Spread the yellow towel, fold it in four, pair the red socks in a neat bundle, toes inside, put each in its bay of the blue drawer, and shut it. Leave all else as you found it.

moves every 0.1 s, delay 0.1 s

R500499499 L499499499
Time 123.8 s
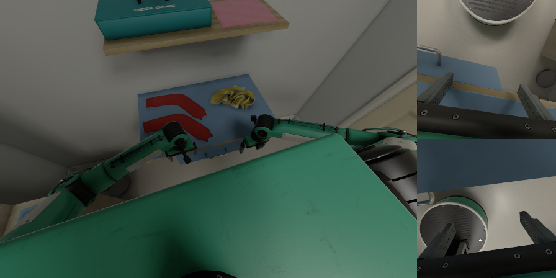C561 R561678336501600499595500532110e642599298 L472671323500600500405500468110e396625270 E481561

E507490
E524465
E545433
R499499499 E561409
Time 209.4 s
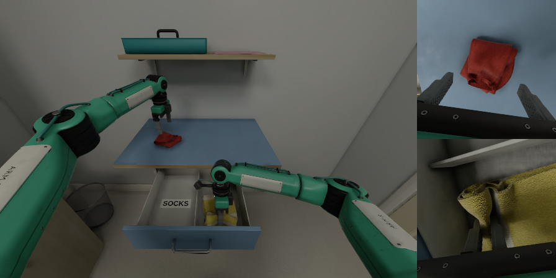C533 R516649327500593463501537593014e604597319 L447590419500600503515497599110e418546328 E500533

L502499498
hold
hold
R500500499500500500531 L499502499
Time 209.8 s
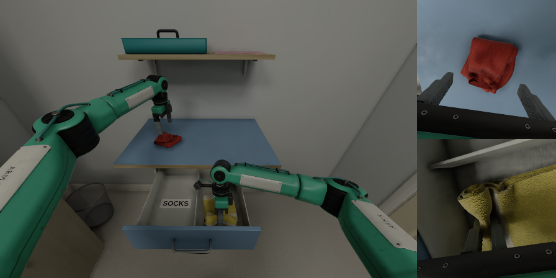C533 R516650327500593463501537593014e604597319 L448591418500600503515497599110e417546328 E500533

L496516501
R501498499 L494532504
R500491496 L494537504
R500482493 L496534502
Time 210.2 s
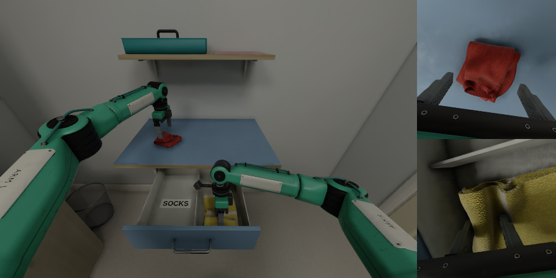C533 R516649327500593463501537593045e604597319 L446600420500600503515497599110e417550329 E500533

R500469500 L498529500
R501459511 L500525499501500500497
R500458518504500500500e496474510 L500515499e505507503
R500462519509500500500 L500505499500500500497
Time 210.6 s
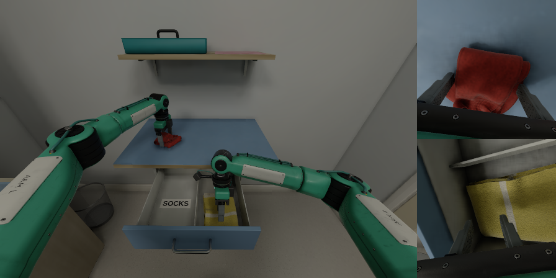C533 R516636329500593463501537593045e604592321 L446612421500600504516496599107e417557329 E500533

R500465519514500500500
R501469519516500500500 L500498498500500500497
R502471519517500500500
R505472519517500500500 L500499499500500500497
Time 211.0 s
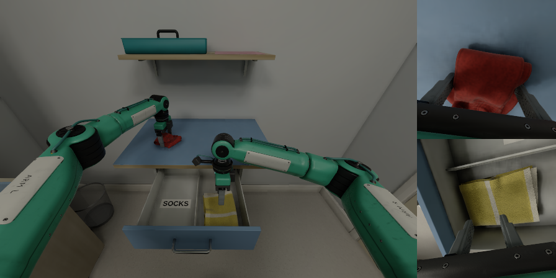C533 R516622338499599483501517599045e605581324 L445612421500600503515497599101e417557330 E500533

R514472515513500500500
R524474512508500500500 L501499498500500501497
R534475508504500500500
R541476505 L501499498501500500497
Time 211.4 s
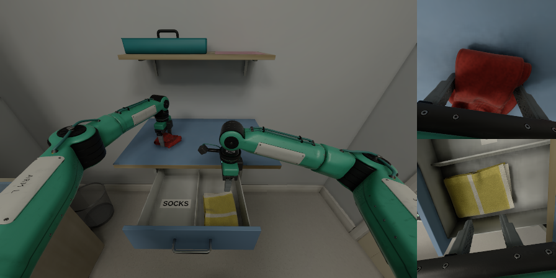C533 R523611344499600499501501600045e610573323 L446613421500600503515497599095e417557330 E500533

R545477504e537478480
R545477503e536472478 L499498498500500500497
R545476503500500499500e532477478
R542478503 L500499499500500500497
